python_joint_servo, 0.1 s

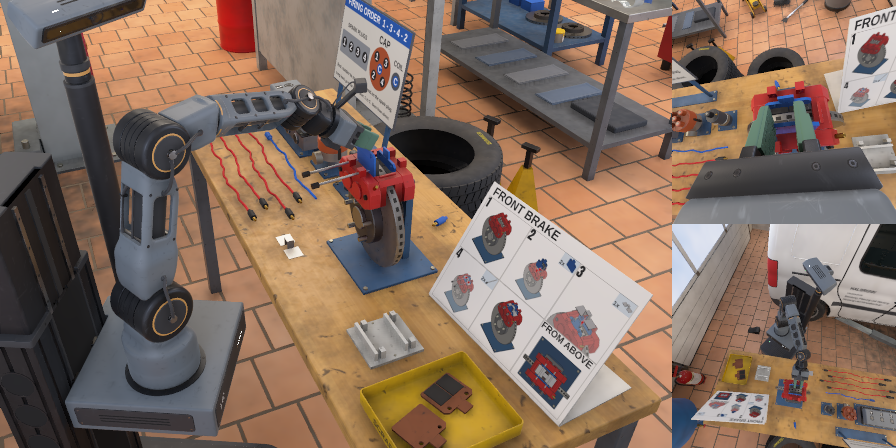R joints -53 5 101 -47 27 -123, 438 393 348, 73 41 -54, 48 -88 0, 26. Torso joints 404. Base. Camera 477 -884 1034, -7 81 -58, 100 8 -1
arm.servo_j([-0.921, 0.084, 1.761, -0.819, 0.478, -2.142])
arm.gripper.move(0.026)
torso.move(0.404)
base.move(0.000, 0.000, 0.000)

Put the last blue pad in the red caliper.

arm.servo_j([-0.921, 0.084, 1.769, -0.836, 0.475, -2.128])
arm.gripper.move(0.000)
